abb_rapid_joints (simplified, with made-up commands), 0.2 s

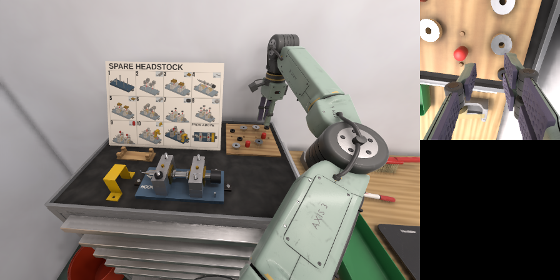R joints 47 108 -77 57 -80 111 -83, 812 -175 1031, -2 1 -100, 99 13 -1, 33. Torso joints 605. Base. Camera 243 6 1348, 79 5 -61, 7 -100 0
MoveAbsJ [47.0,108.4,-76.9,57.2,-80.1,111.4,-83.4], v10, fine, tool0;
g_MoveTo 33.2;
Set_torso [605.1];
Set_base [0.0,0.0,0.0];

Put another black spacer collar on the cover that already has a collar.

MoveAbsJ [44.5,107.8,-78.8,50.7,-82.7,109.5,-88.8], v150, fine, tool0;
Set_base [-0.1,0.1,0.0];
